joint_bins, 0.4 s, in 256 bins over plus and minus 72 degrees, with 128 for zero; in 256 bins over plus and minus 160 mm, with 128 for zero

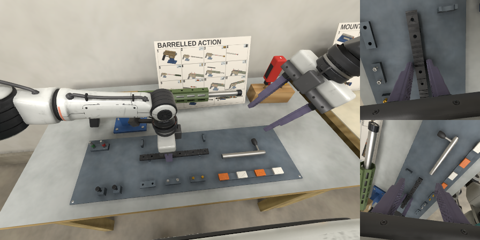R joints 102 79 -92 122 106 -77 -69, 399 -265 1023, 16 34 -92, -90 -32 -28, 66. L joints 81 14 -101 95 80 -77 -6, 406 7 828, 1 0 -100, 100 1 1, 30. Torso joints 381. Base. Head -6 51. Camera 146 -8 1345, 63 -6 -78, -10 -99 0

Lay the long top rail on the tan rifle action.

128 128 128 128 128 128 128 132 129 128 129 128 129 127 128 0 128 128 128 128 128 128
